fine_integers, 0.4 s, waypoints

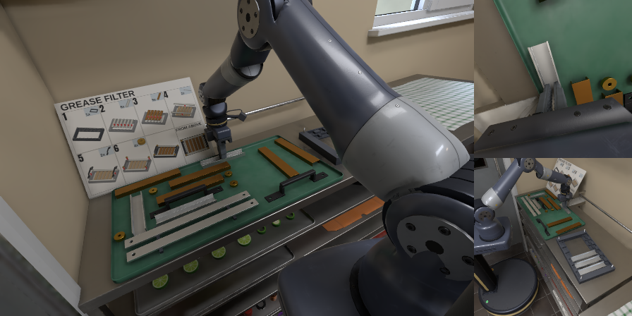R 609 221 19, 0 0 -100, -97 -25 0, 7. Base. Camera -65 244 417, 85 -9 -52, -17 -98 -10
60918,22068,1948,-24799,19283,-30,734,0,0,0

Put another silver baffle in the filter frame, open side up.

60748,21082,4948,-24803,19285,63,1100,-2,28,0
